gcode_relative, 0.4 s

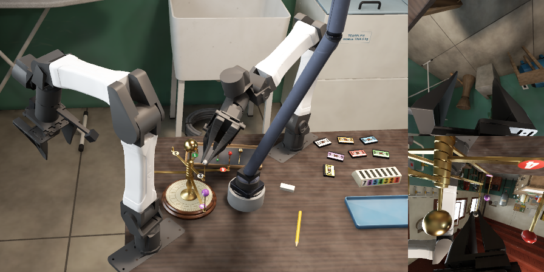R 40 126 185, -37 89 -25, -82 -44 -37, 11. L 348 350 162, 31 3 -95, -17 99 -2, 75. Camera -591 815 946, 55 -59 -59, -71 -70 4

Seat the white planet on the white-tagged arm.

T1 G91 G1 X0.0 Y0.0 Z0.0 A0.0 B0.0 C0.0 S25.7
